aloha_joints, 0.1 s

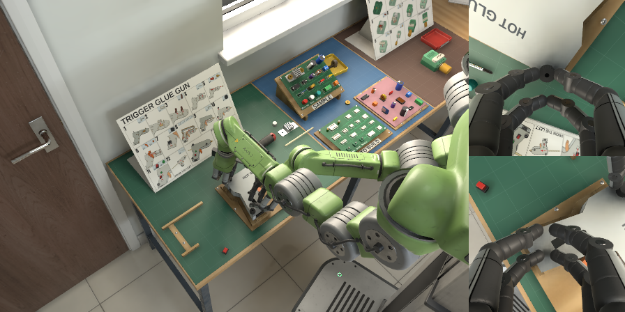R joints -30 -35 74 49 27 -67 92, 473 69 818, 38 37 -85, 70 -71 0, 6, tips 18 -11 147, 18 10 146, -18 11 146, -18 -11 146. L joints -16 29 31 26 28 -99 -30, 624 48 811, 7 1 -100, -23 97 0, 14, tips 18 14 146, 18 -15 146, -18 -6 143, -18 7 143. Torso joints 735. Base. Camera 122 643 2009, 36 -46 -81, -80 -61 0
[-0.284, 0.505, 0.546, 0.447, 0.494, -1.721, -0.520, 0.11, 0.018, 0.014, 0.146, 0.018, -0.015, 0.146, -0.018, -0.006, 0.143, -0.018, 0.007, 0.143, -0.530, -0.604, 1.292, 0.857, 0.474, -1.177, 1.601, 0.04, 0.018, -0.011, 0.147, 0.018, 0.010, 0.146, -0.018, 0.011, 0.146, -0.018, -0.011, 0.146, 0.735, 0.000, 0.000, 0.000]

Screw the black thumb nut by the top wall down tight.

[-0.286, 0.515, 0.506, 0.492, 0.534, -1.732, -1.049, 0.00, 0.018, 0.006, 0.143, 0.018, -0.003, 0.141, -0.018, -0.003, 0.142, -0.018, 0.003, 0.142, -0.529, -0.601, 1.282, 0.852, 0.473, -1.169, 1.594, 0.04, 0.018, -0.011, 0.147, 0.018, 0.011, 0.146, -0.018, 0.016, 0.148, -0.018, -0.016, 0.149, 0.734, 0.000, 0.000, 0.000]
